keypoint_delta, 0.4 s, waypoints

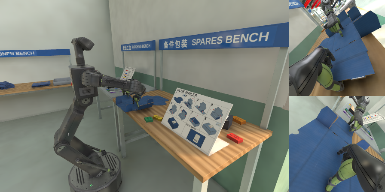R -103 531 1353, -2 100 6, -48 -6 87, 74, tips 15 -19 118, 16 96 126, 6 43 74, -10 40 66, -22 39 60. L -226 528 1592, 20 96 -19, -69 27 67, 32, tips 16 -14 109, 16 -79 109, 6 -44 74, -10 -40 66, -22 -39 59. Base. Camera 543, -1 31 95, 100 3 0

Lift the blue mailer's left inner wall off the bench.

R497515500495497504509505478t502504502i501497501m500500500r500500500l500500500 L516454479492500508487508513t500499499i500500500m500500500r500500500l501500499 B500500500
